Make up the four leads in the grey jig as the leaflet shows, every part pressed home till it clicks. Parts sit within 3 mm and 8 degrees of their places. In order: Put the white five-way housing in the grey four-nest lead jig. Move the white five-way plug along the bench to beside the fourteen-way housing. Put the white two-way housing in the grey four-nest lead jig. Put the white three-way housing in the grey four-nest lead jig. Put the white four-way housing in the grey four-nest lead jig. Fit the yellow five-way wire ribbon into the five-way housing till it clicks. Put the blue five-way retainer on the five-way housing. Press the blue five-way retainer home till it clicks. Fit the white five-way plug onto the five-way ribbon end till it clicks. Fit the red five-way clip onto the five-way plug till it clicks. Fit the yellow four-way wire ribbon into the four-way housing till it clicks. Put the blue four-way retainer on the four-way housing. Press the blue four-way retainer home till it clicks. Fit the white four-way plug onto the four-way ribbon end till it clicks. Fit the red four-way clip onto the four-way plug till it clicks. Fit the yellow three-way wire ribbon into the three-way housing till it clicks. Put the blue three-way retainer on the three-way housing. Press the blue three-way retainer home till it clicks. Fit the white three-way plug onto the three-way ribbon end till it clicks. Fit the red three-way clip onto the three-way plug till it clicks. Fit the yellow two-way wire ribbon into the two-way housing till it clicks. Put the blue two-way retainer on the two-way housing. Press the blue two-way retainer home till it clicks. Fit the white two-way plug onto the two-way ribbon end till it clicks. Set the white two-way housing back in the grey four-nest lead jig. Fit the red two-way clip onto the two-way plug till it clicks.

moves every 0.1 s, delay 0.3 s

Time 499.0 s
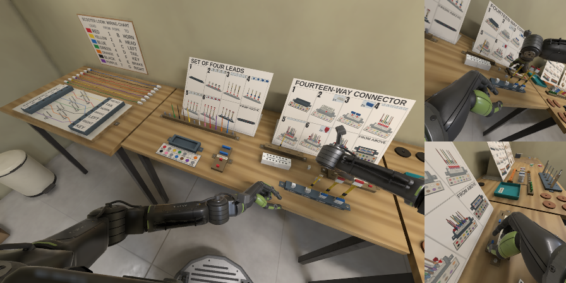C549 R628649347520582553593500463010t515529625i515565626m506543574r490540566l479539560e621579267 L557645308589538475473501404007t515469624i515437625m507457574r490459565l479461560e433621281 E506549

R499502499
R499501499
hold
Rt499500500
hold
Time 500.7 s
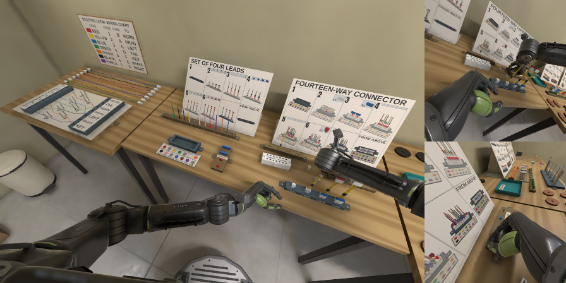C549 R628652347520582553593501464003t516533624i516559625m506544571r490540563l479539557e620581267 L557645308589538475473501404007t515469624i515437625m507457574r490459565l479461560e433621282 E506549

R499498499
R499496499
R499494500t499509498m500500497r500501498l500501499
R500493500t500506499i501494499
R500492499t501505499i500496499m500501499r499502500l500501500
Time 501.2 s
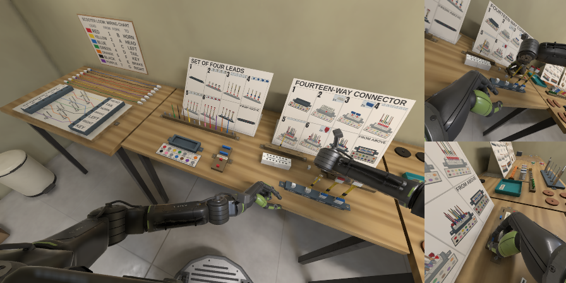C549 R628652347520583553593501464003t516533624i516559625m506544567r490540559l479539553e620581267 L557645308589538475473501404007t515469624i515437625m507457574r490459565l479461560e433621282 E506549

R499493499t500502499i500499500m500500501l500501501
R499494499i500498499m500500502r500501502l500500502
Rm500500502
Rt500502500m500500502
hold
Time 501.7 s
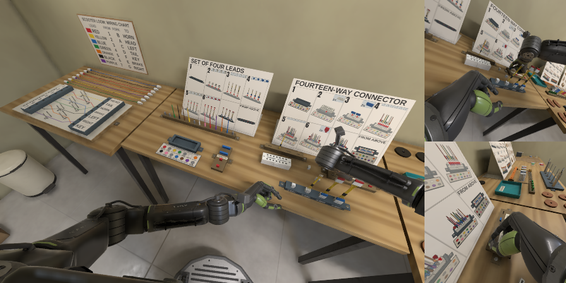C549 R628649347520583553593501464000t515537624i516556625m506544565r490542558l478541553e621580267 L557645308589538475473501404007t515469624i515437625m507457574r490459565l479461560e433621281 E506549

hold
Rt500503499r500499501
hold
hold
R499487498500500501500
